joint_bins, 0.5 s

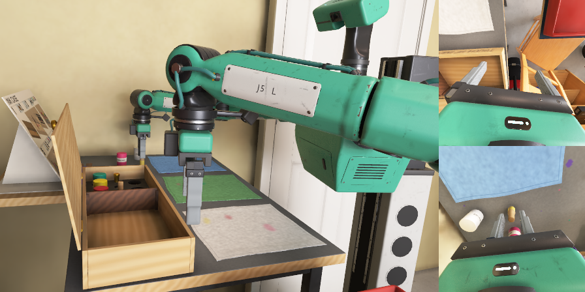R joints 78 51 -73 83 82 -97 18, 663 -376 45, -1 0 -100, -22 98 0, 34. L joints 103 69 -92 108 98 -98 40, 526 398 150, 0 0 -100, 0 100 0, 110. Torso joints 559. Base. Camera 566 925 351, -15 -97 -20, -99 14 6

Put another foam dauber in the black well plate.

130 128 129 128 129 126 128 20 128 128 128 128 128 128 128 255 128 128 128 128
